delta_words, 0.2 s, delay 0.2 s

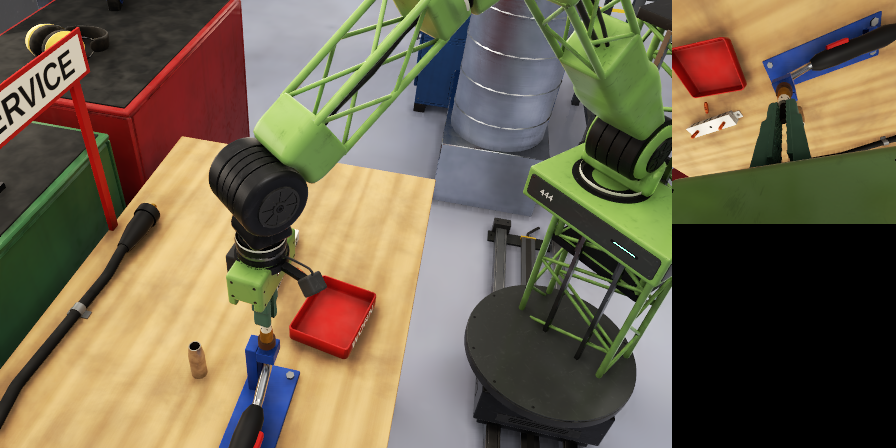R -72 672 545, 0 100 0, -33 0 -94, 8. Camera 841, 3 66 75, 100 -4 0

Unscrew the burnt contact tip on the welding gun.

R up 1 ccw 38 close 8
